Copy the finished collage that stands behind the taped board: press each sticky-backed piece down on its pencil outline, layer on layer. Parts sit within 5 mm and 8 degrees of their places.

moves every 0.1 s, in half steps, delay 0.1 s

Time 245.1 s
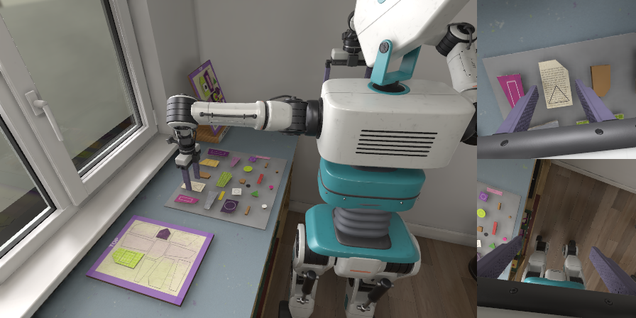C536 R595614499500600500599500485128e666559477 L442702481500600500534500594070e456586425

L498514499
L500508500
hold
hold
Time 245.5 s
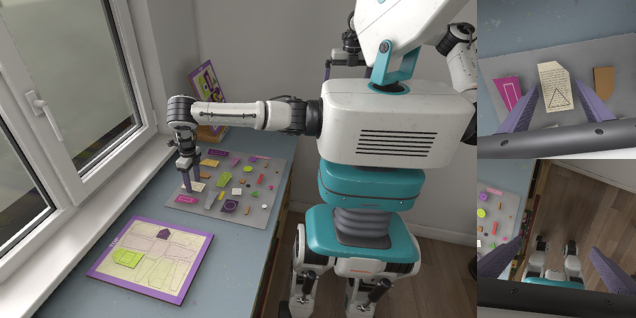C536 R595614499500600500599500485128e666559477 L441705481500600500534500594070e456588426

L500500500500500500479
hold
hold
hold
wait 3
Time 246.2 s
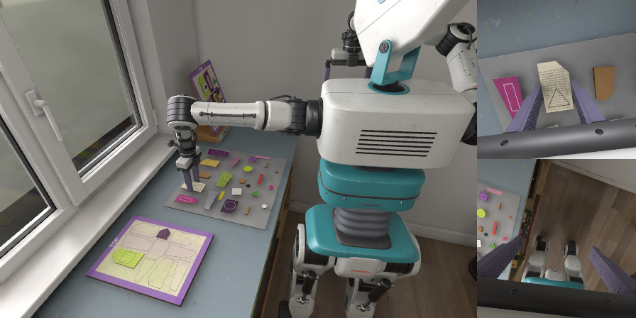C536 R595614499500600500599500485128e666559477 L441705481500600500534500594052e456588427

L500500500500500500496
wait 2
L500482500
L498466499
L491466487
L481474472e504490466
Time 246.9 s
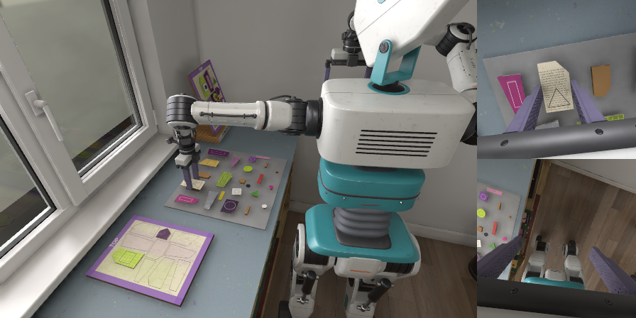C536 R595614499500600500599500485128e666559477 L441700481500600500534500594052e456586425

L468482451
L458488431
L450492421
L448496422
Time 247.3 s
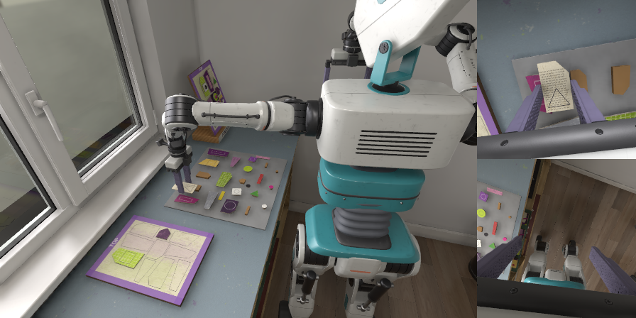C536 R595614499500600500599500485128e666559477 L433696468500600500534500594052e458583416

L448500422e509496461
L448502420e509502461
L448502420e507506469
L448504420500498500500e506512471
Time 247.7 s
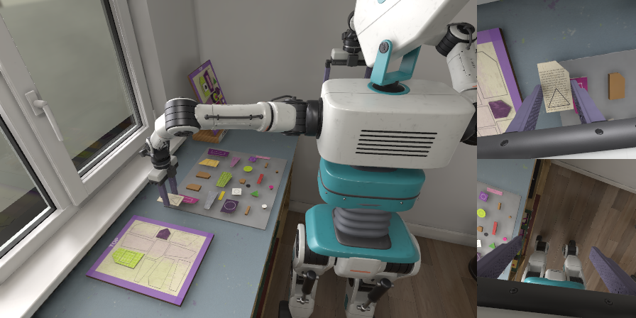C536 R595614499500600500599500485128e666559477 L422696451500600500534500594052e460581407

L448508420
L450510423
L451510425
L456510431
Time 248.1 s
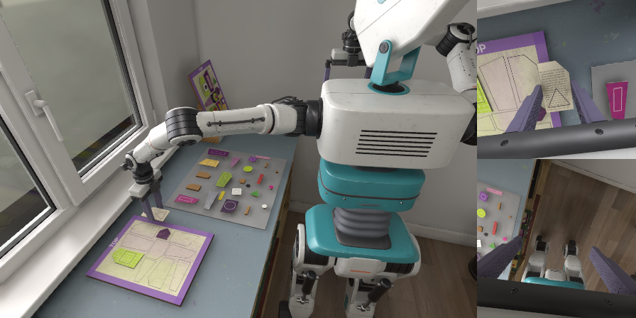C536 R595614499500600500599500485128e666559477 L410698433501600500533499594052e461585402

L466508446
L477506464
L488504484
hold
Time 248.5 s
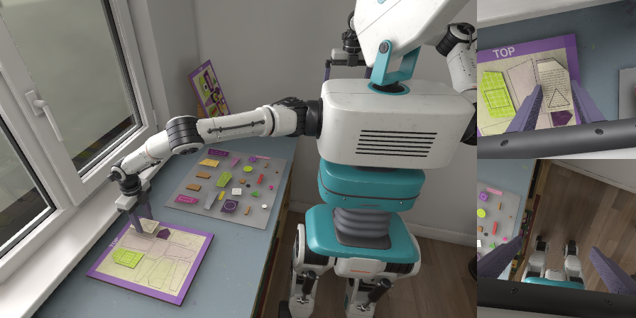C536 R595614499500600500599500485128e666559477 L403700422500600500533500594052e461590400

L500500500
hold
L500502500
L498512501500498500500
L498524501
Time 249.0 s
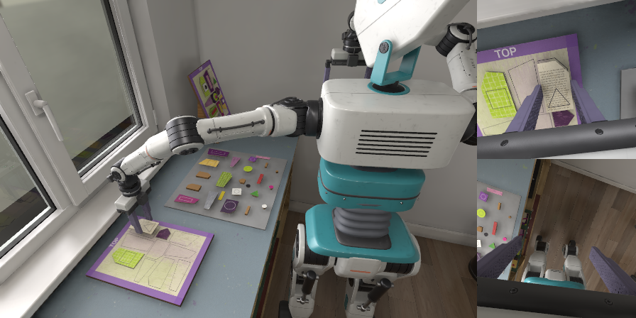C536 R595614499500600500599500485128e666559477 L403700422500600500534500594052e461590400

L499522502
L500514500
L500508500
L500506500500500500510
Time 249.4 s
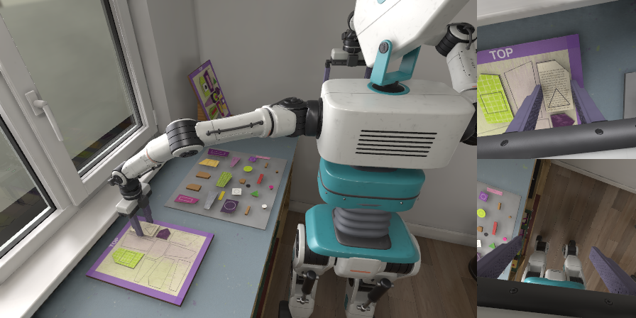C536 R595614499500600500599500485128e666559477 L403704423500600500533500595052e460593401

L500502500500500500505
hold
hold
hold
